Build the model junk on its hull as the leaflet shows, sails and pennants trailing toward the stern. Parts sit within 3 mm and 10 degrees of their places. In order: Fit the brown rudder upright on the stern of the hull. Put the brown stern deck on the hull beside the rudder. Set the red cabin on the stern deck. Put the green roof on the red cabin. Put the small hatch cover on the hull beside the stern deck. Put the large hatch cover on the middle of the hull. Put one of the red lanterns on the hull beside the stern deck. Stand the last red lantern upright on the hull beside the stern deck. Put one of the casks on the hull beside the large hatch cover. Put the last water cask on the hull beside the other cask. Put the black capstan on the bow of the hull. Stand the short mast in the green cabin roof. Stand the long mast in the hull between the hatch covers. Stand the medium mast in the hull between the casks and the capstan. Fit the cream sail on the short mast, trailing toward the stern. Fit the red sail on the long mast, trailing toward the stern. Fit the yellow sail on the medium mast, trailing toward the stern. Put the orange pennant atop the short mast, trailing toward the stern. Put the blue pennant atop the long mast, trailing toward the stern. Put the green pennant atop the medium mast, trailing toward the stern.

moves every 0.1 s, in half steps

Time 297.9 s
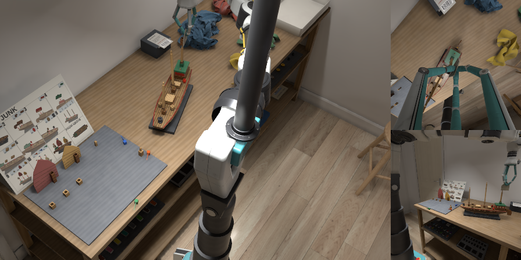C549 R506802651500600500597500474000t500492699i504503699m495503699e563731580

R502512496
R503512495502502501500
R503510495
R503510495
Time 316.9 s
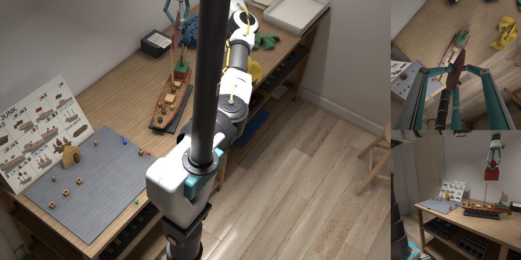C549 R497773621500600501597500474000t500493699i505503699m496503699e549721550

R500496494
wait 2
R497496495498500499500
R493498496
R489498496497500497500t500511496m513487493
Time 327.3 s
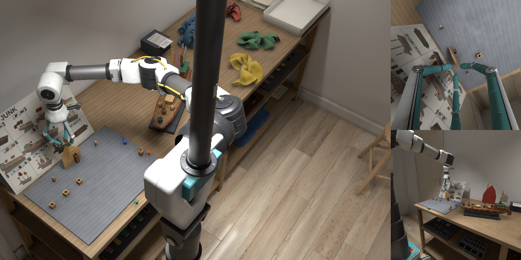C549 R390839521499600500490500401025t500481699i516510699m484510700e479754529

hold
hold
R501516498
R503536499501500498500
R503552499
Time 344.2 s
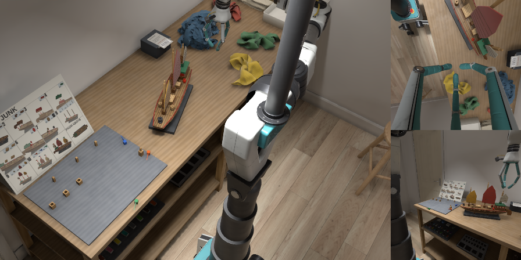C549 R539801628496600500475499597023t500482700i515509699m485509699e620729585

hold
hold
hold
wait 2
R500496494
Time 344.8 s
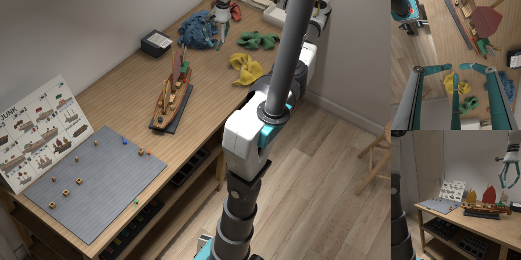C549 R539801628496600500475499597023t500482700i515509699m485509699e620729585

R494496479500496500500
R487498460500488500500
R475510428501480498500
R464524402501472498500
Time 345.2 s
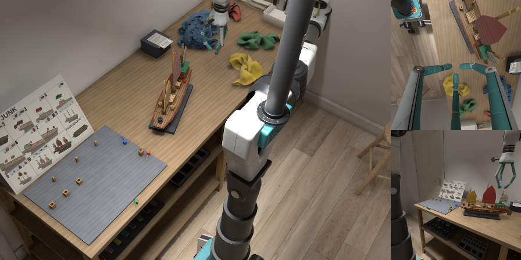C549 R536802621497600500468499595023t500482700i515509699m485509699e620730585

R455536381501466498500
R452542370500464500500
R450548363500462500500
R445552359500460500500
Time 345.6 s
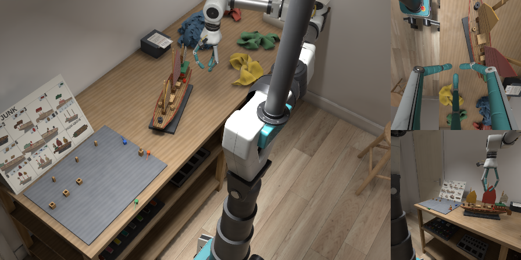C549 R528810600497600501449498586023t500482700i515509699m485509699e618732586

R435556358500458500500
R429558363500456497500e429530520
R422564368500456497500e409532522
R415566375498456499500
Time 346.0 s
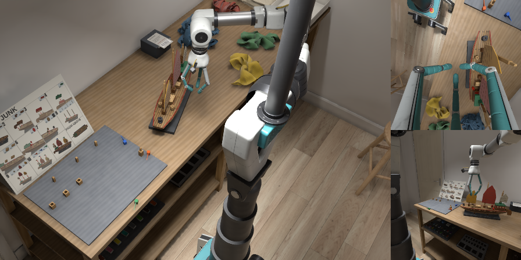C549 R515820577499600501429499570023t500482700i515509699m485509699e606737589

R409570383500456500500
R402574390500456500500
R397578399500456500500
R392580405500456500500
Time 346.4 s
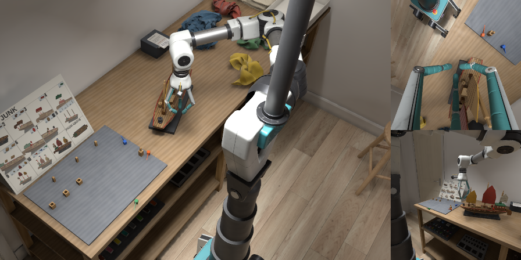C549 R499833560499600500413499549023t500482700i515509699m485509699e584745591

R389580411500458500500
R388580413500458500500
R391578418502460501500
R397576423502462501500
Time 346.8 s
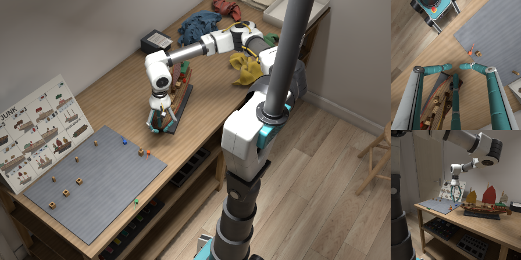C549 R480847546500600500404500527023t500482700i515509699m485509699e560755585

R415580436502468501500
R434584451502474501500
R463580470
R482568484
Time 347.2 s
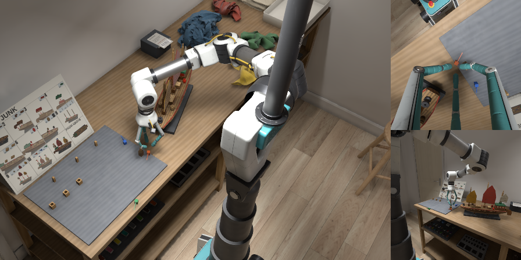C549 R469861538501600500401501513023t500482700i515509699m485509699e545763577

R497544495
hold
hold
hold
hold
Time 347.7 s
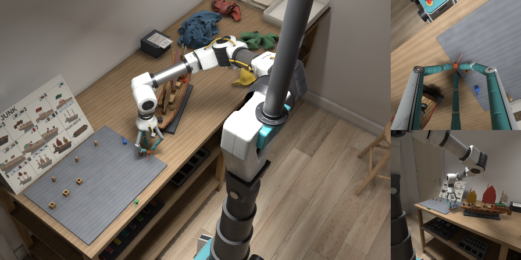C549 R469866538500600500401500513023t500482700i515509699m485509699e545766576

hold
hold
R500512497500498500500
R501528496498496499500
R501538496
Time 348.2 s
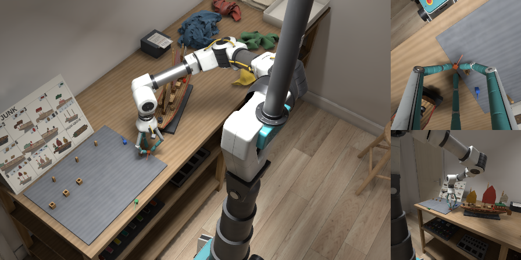C549 R469868538500600500401500512023t500482700i515509699m485509699e544766575

R501536496
R501522496
hold
hold
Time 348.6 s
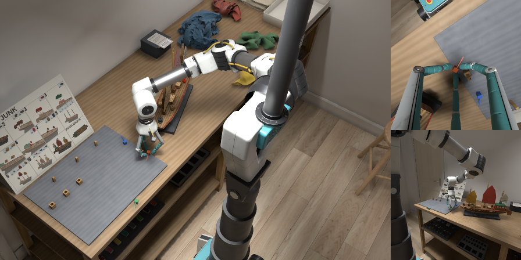C549 R469873537500600500401500511023t500482700i515509699m485509699e544769574

Rt500503500i499499501m502499501
Rt500505500i497498501m504498501
Rt500505500i496498500m504498500
Rt500505500i495497500m506497500
Rt500505500i495497500m505497500
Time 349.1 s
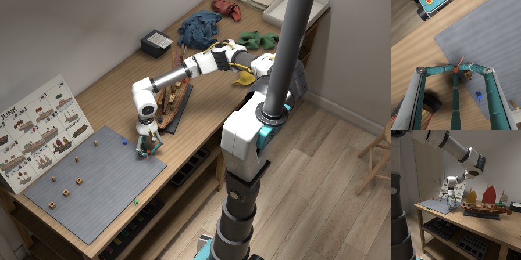C549 R469873537500600500401500511014t500487700i512507700m488506700e544769574

Rt500502499i498499499m502499499
Rt500505498i493496497m507496497
Ri491495496m508496496
hold
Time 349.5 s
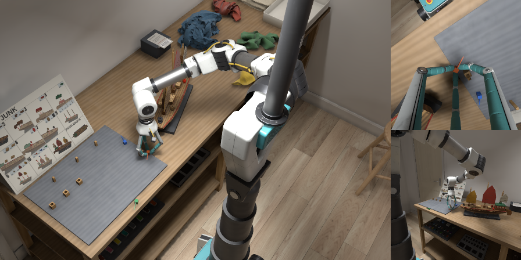C549 R469873537500600500401500511011t500490699i512507700m490505700e544769574

Ri492496497m508498497
Rm507499498
hold
Rm507500498
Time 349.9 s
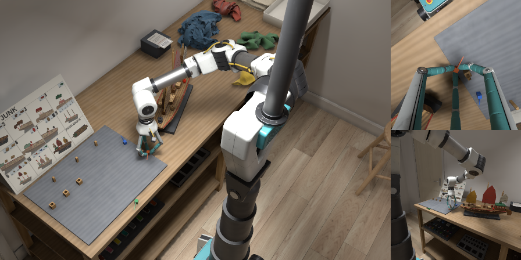C549 R469873537500600500401500511010t500490699i512507700m490504699e544769574

hold
hold
R500472497
R501446498
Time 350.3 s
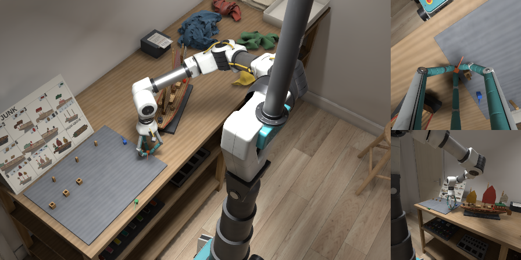C549 R469872537500600500401500511010t500490699i512507700m490505699e544768574

R506418505499504502500
R518410513500510500500
R536416529500530500500
R554428542498550499500
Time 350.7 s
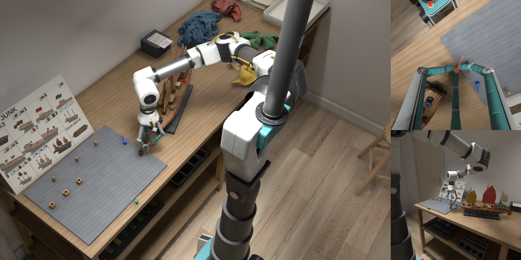C549 R471860539500600499401500515010t500490699i512507700m490505699e548762579

R567440554498564499500t500502499m508499498
R573442559498570499500
R576442562498572499500
R578440563500572497500
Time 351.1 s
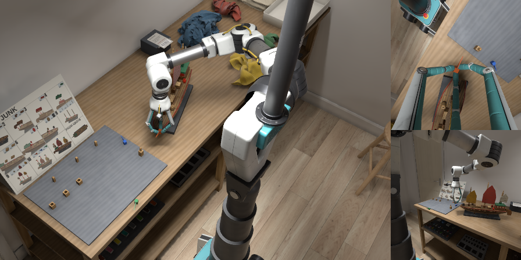C549 R483848550499600499416500554010t500490699i512506700m490505699e563757586

R578440563498572496500i491497496
R576440562497572497500
R575442563498572499500i491497497
R574442565498572499500
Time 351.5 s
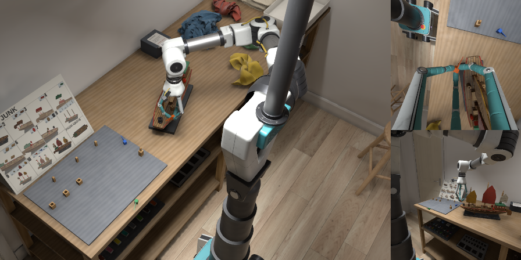C549 R496838561499600497446502584010t500490699i512507699m490505700e580751590

R570444566500572497500
R561444567500572497500
R554446569500572497500m508499497
R547446571498572499500
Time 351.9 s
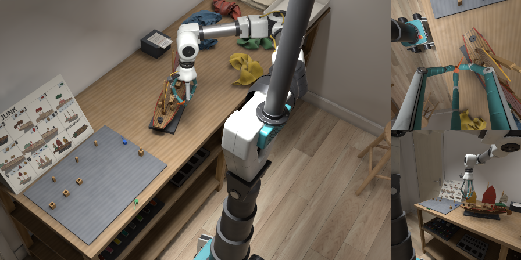C549 R506830571499600497480503598010t500490699i512507699m490505700e594745590

R540448575498572499500
R533450577498572499500e548466497
R527450582498572496500i490497497
R520450587498572496500
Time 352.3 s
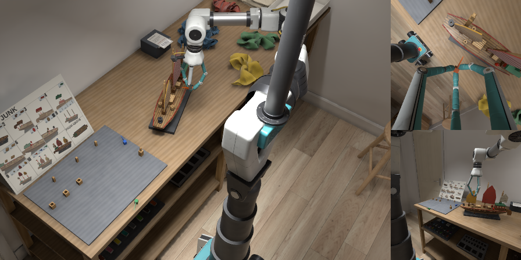C549 R513821586499600496528504596010t500490699i512507699m490505699e603740590

R513450588498572496500
R506452590500572497500
R498452594500572497500t500501500
R491454596500572497500
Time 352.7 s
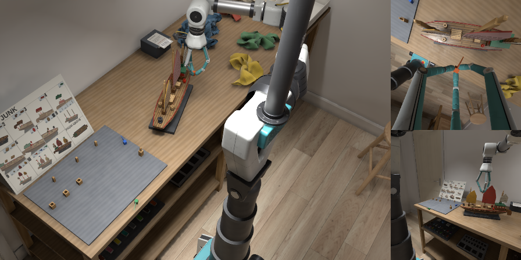C549 R515813602499600495565504576010t500490699i512507699m490506699e603737590

R484456597498572496500
R477458599500572497500m508499498
R473458601500572497500
R473460601500570497500
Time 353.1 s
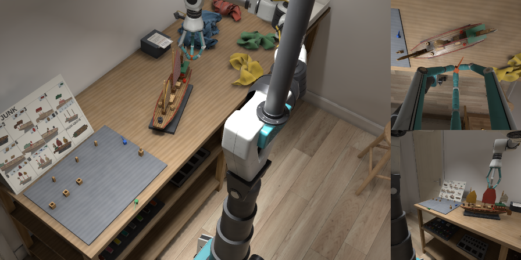C549 R512807617499600494588504547011t500490699i512507699m490506699e596736591

R471458603500572497500
R471460600501572496500
R473464591501572496500
R477474578501568496500
